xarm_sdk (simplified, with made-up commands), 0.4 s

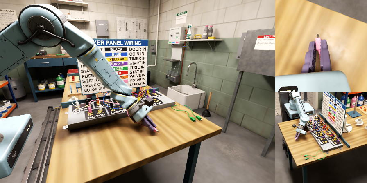R 686 -195 34, 45 -62 -64, -81 -59 1, 11. Base. Camera 445 -574 358, 40 85 -35, 91 -42 1
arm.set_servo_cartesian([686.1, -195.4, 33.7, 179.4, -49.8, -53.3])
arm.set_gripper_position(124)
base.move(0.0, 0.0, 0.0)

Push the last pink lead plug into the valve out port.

arm.set_servo_cartesian([686.6, -194.6, 47.9, 179.8, -44.6, -53.6])
arm.set_gripper_position(0)
base.move(0.0, 0.2, 0.0)
